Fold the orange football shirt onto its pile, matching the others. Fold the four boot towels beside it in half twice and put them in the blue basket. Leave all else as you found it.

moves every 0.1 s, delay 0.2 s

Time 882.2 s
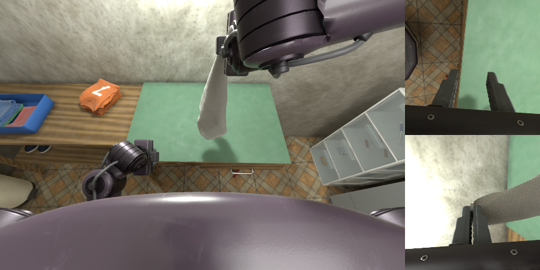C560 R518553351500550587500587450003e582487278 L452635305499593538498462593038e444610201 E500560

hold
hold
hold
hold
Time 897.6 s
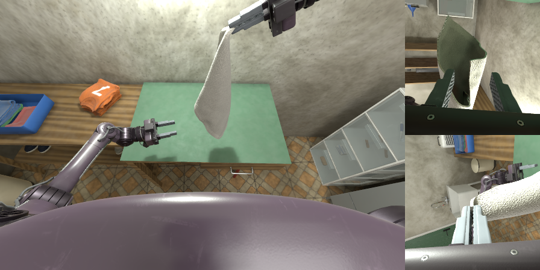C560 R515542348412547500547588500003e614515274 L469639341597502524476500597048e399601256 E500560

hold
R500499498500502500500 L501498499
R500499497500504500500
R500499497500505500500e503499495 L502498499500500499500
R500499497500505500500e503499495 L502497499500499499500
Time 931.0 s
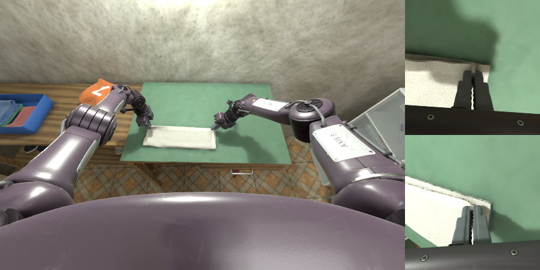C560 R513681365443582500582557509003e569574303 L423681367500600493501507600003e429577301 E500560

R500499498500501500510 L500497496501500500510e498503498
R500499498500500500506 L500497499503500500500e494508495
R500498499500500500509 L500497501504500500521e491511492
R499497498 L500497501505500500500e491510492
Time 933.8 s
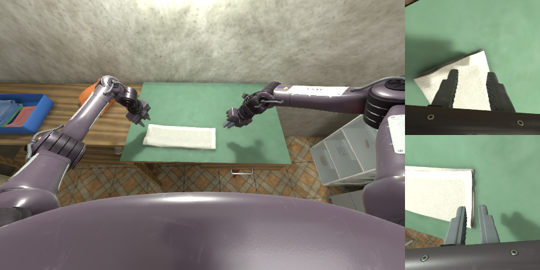C560 R531657353459591510591541503016e598551297 L422666365499600510556492582038e406585286 E500560

R512488485500501494500 L500498494499514501500
R511488485500501495500 L500498494500514501500
R511488483500500494500 L501499494500513500500
R511487482500500494500 L500500494500513500500
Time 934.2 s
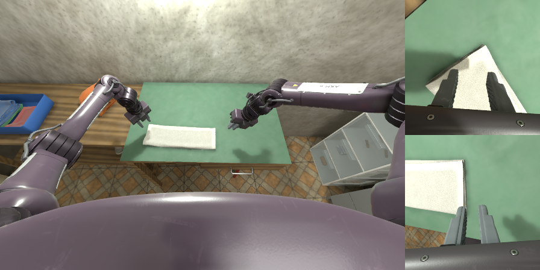C560 R536652347467594511594533503016e603546294 L422666363500600509573494568038e404584286 E500560

R511488483500501494500 L500500495500514499500
R511489482500501494500 L501500494500514499500
R511488482500501495500 L500500494500513499500
R510489482501501495500 L500501494499513499500
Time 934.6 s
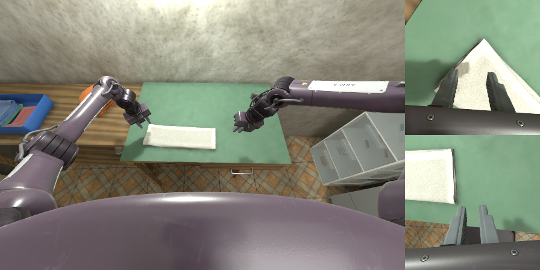C560 R541647340475596512597525502016e608542290 L422667361503600508585493551038e402584285 E500560

R510490481501500494500 L500502494500513499500
R510490481500500494500e503490496 L501502494500512499500
R510490481500501495500 L500502494500512499500
R509491482500501495500 L500502495500512499500
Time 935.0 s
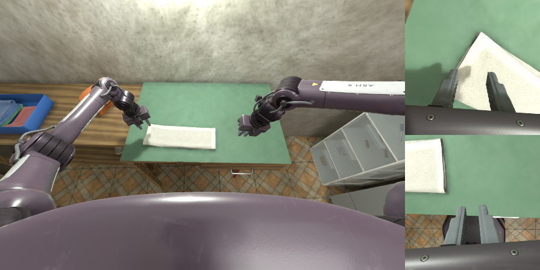C560 R545642332484598513599516501016e611538287 L422668359506600507594492534038e401583284 E500560

R508492482500500495500 L499502494500511499500
R508492483500500495500 L500502495500511499500
R508493483500501495500 L500503495500511499500
R507494483500501496500 L500503495500510499500
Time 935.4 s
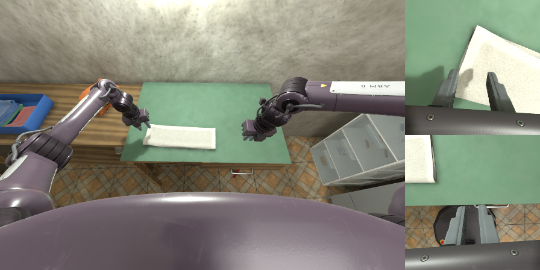C560 R548639325490599514600510501016e613536284 L422669358508600506598491519038e400583283 E500560

R506494483500500496500 L500503495500509500500
R506494485500500496500 L500502495500508500500
R505495486500501497500 L500502496500508499500
R504496487500501497500 L500503496500507499500
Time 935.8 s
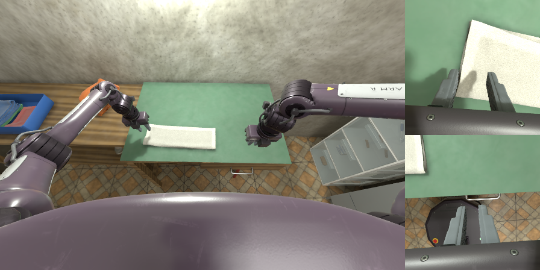C560 R551636318497599514600503500016e615535282 L422671356510599504599490503038e399583283 E500560

R504496488500500497500 L500502496500506500500
hold
R501499497 L500499499500501500500
hold
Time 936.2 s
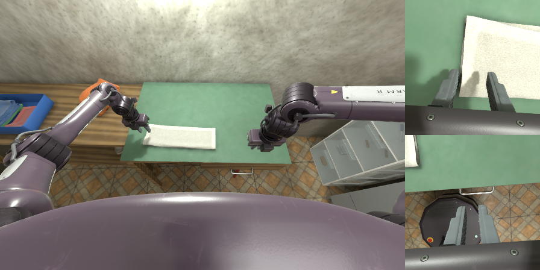C560 R553635315500599514600500499016e615534281 L422672355511599503599490496038e399583283 E500560

hold
L500501500
L500504501
L501506501
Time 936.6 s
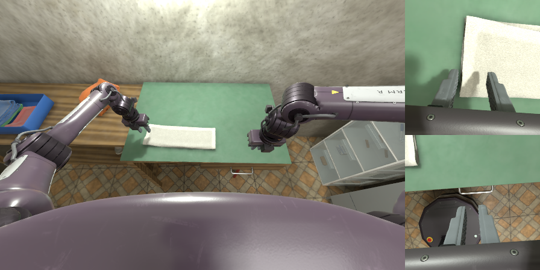C560 R553635314500599514600500499016e615534281 L421672356511599503599490496038e400583284 E500560

L501507501
L500508501
L499508501
L500508500
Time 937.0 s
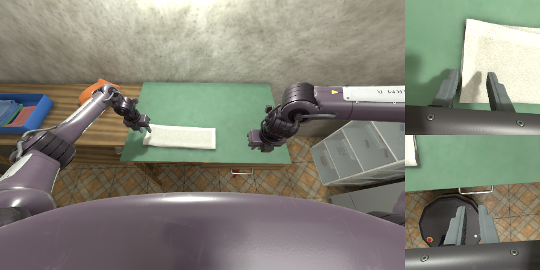C560 R553635314500599514600500499016e615534281 L422676357511599503599489496038e402583285 E500560

L500508500
L500509500
L501508499
L501506498
